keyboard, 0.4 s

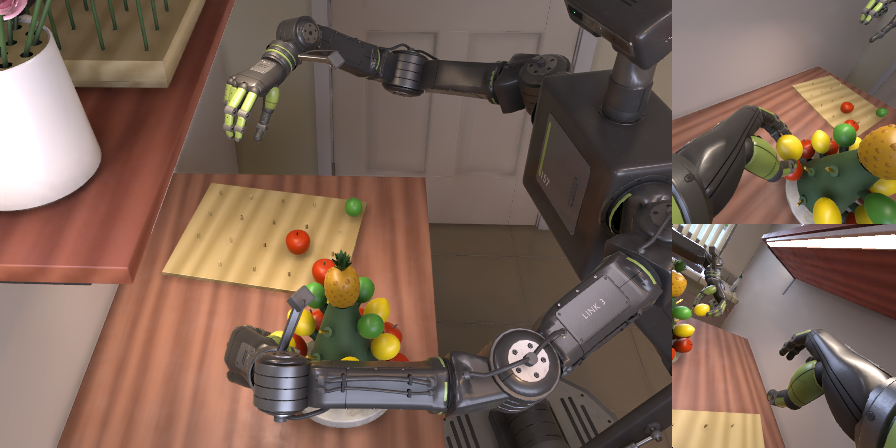R -170 721 1064, -30 82 -49, -42 -57 -71, 58, tips 15 10 124, 23 83 126, 6 83 126, -10 41 66, -22 39 59. L -102 841 678, 32 75 58, 90 -5 -44, 31, tips 14 -22 124, 24 -69 126, 6 -66 124, -10 -43 56, -22 -42 51. Base. Camera 1015, -1 66 75, 100 2 0

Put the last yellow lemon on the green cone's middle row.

L> d11 f16 s3 x15
